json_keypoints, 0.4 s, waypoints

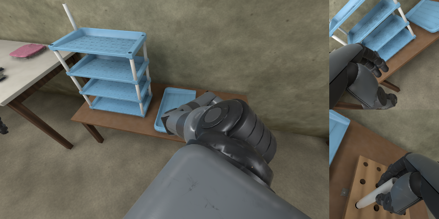R 217 -727 662, 0 -1 -100, 14 -99 1, 12, tips 17 34 122, 25 64 124, 6 62 124, -13 41 58. L 634 140 1031, 0 0 -100, -42 91 0, 46, tips 17 -15 123, 26 -78 124, 6 -78 124, -15 -78 121. Base. Head -50 50. Camera 100 -60 1397, 41 -49 -77, -77 -64 0
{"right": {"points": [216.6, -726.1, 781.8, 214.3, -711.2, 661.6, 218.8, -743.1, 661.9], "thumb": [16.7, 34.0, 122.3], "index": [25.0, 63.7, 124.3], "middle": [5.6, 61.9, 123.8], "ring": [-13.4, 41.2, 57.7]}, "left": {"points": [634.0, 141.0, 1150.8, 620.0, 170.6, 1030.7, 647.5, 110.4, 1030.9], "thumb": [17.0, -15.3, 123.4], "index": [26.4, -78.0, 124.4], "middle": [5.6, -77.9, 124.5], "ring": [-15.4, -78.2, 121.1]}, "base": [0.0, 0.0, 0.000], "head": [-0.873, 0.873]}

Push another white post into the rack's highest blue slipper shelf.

{"right": {"points": [217.3, -725.6, 876.7, 215.7, -716.5, 756.7, 218.5, -736.3, 756.8], "thumb": [24.6, 78.6, 94.8], "index": [23.0, 34.5, 111.3], "middle": [5.6, 35.9, 109.8], "ring": [-13.4, 42.3, 56.6]}, "left": {"points": [633.9, 141.4, 1150.8, 619.9, 171.0, 1030.7, 647.5, 110.6, 1030.9], "thumb": [17.4, -14.7, 123.5], "index": [26.8, -78.3, 124.5], "middle": [5.6, -78.2, 124.5], "ring": [-15.1, -78.7, 121.3]}, "head": [-0.872, 0.873]}
